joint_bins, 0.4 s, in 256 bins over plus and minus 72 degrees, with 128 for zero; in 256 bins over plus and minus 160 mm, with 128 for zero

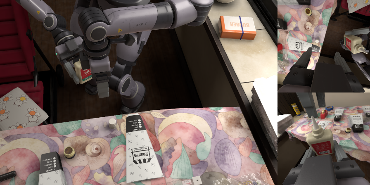R joints 68 -9 -101 72 24 -17 52, 423 270 114, 29 86 -41, 95 -32 0, 62. L joints 79 62 -72 95 86 -98 -10, 460 375 194, 2 -1 -100, -66 -76 0, 78. Torso joints 301. Camera 811 748 833, -48 -33 -81, -58 81 1

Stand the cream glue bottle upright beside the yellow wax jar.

128 128 128 128 128 128 128 140 138 122 127 140 136 120 81 211 128
